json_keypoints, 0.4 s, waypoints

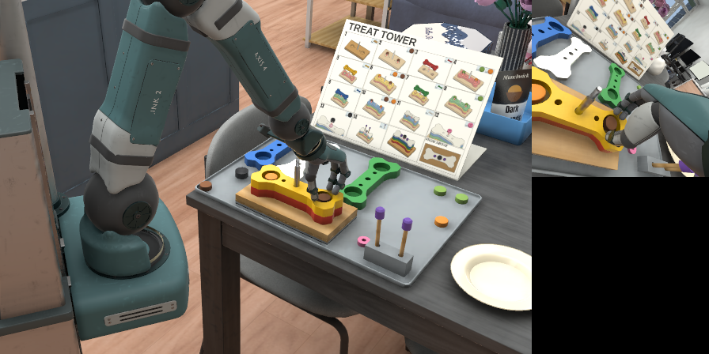R 485 141 86, 0 0 -100, 96 28 0, 33, tips 15 23 125, 24 71 125, 7 71 126. Base. Camera -29 -864 834, 30 79 -54, 94 -35 2
{"arm": {"points": [484.7, 140.6, 205.6, 459.4, 133.0, 85.5, 510.4, 148.1, 85.6], "thumb": [15.0, 22.7, 124.6], "index": [24.1, 70.7, 125.0], "middle": [6.8, 71.2, 125.5]}, "base": [0.0, 0.0, 0.000]}

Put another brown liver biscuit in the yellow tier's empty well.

{"arm": {"points": [496.2, 145.4, 209.7, 485.2, 142.6, 87.4, 535.2, 157.3, 93.8], "thumb": [15.3, 23.3, 124.6], "index": [24.1, 70.8, 125.0], "middle": [6.7, 70.8, 125.6]}, "base": [0.4, 0.0, 0.000]}
